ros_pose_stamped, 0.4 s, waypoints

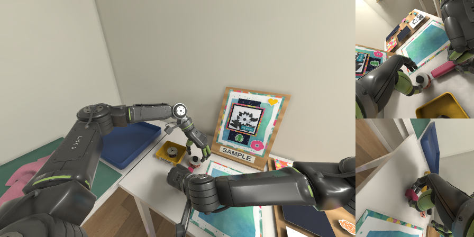R 356 161 21, 49 -3 -87, 6 100 0, 24, tips 15 27 125, 24 66 125, 6 66 125, -10 43 56, -22 42 51. L 482 148 65, 1 -1 -100, 6 100 -1, 51, tips 15 -14 125, 24 -80 126, 6 -80 125, -10 -40 66, -21 -39 59. Base. Camera 102 44 493, 76 40 -51, 47 -88 0
right_pose: {position: {x: 0.3559, y: 0.1608, z: 0.0213}, orientation: {x: 0.031, y: 0.967, z: -0.009, w: 0.253}}
right_gripper: {position: 0.0240}
right_thumb: {thumb_x: 0.0149, thumb_y: 0.0266, thumb_z: 0.1246}
right_index: {index_x: 0.0243, index_y: 0.0658, index_z: 0.1252}
right_middle: {middle_x: 0.0056, middle_y: 0.0655, middle_z: 0.1253}
right_ring: {ring_x: -0.0101, ring_y: 0.0433, ring_z: 0.0557}
right_little: {little_x: -0.0221, little_y: 0.0420, little_z: 0.0511}
left_pose: {position: {x: 0.4818, y: 0.1484, z: 0.0653}, orientation: {x: 0.029, y: 1.000, z: -0.004, w: 0.006}}
left_gripper: {position: 0.0510}
left_thumb: {thumb_x: 0.0151, thumb_y: -0.0139, thumb_z: 0.1246}
left_index: {index_x: 0.0240, index_y: -0.0798, index_z: 0.1257}
left_middle: {middle_x: 0.0063, middle_y: -0.0802, middle_z: 0.1253}
left_ring: {ring_x: -0.0098, ring_y: -0.0399, ring_z: 0.0658}
left_little: {little_x: -0.0212, little_y: -0.0390, little_z: 0.0595}
base: {forward: 0.0000, left: 0.0000, turn_left: 0.000}

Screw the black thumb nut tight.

right_pose: {position: {x: 0.3561, y: 0.1608, z: 0.0258}, orientation: {x: 0.031, y: 0.967, z: -0.008, w: 0.253}}
right_gripper: {position: 0.0534}
right_thumb: {thumb_x: 0.0149, thumb_y: 0.0126, thumb_z: 0.1246}
right_index: {index_x: 0.0243, index_y: 0.0808, index_z: 0.1252}
right_middle: {middle_x: 0.0056, middle_y: 0.0803, middle_z: 0.1253}
right_ring: {ring_x: -0.0100, ring_y: 0.0411, ring_z: 0.0611}
right_little: {little_x: -0.0216, little_y: 0.0397, little_z: 0.0558}
left_pose: {position: {x: 0.4515, y: 0.1740, z: 0.1329}, orientation: {x: -0.113, y: 0.994, z: -0.004, w: 0.006}}
left_gripper: {position: 0.0517}
left_thumb: {thumb_x: 0.0152, thumb_y: -0.0135, thumb_z: 0.1249}
left_index: {index_x: 0.0240, index_y: -0.0801, index_z: 0.1257}
left_middle: {middle_x: 0.0063, middle_y: -0.0804, middle_z: 0.1253}
left_ring: {ring_x: -0.0099, ring_y: -0.0399, ring_z: 0.0656}
left_little: {little_x: -0.0210, little_y: -0.0391, little_z: 0.0595}
base: {forward: -0.0002, left: -0.0001, turn_left: 0.000}
